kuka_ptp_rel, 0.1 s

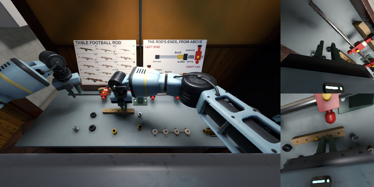R joints 95 -6 -97 70 -94 82 76, 446 99 955, 1 0 -100, 0 -100 0, 11. L joints 82 56 -64 93 -100 100 62, 486 367 1032, 0 0 -100, 47 -88 0, 24. Torso joints 504. Base. Head 0 46. Camera 111 0 1430, 69 0 -72, 0 -100 0

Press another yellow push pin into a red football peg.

R: PTP_REL {A1 1.09, A2 1.45, A3 0.75, A4 1.70, A5 0.65, A6 0.94, A7 1.07}
R: GRIP(0.3)
